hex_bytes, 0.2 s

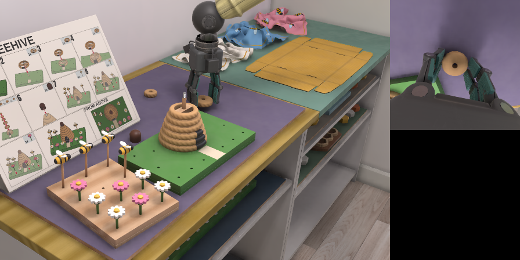R 52 606 1277, 0 100 0, 90 0 43, 55. Camera 1414, 2 49 87, 100 -5 0

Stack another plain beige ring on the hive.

7317596617FA8197A29EB
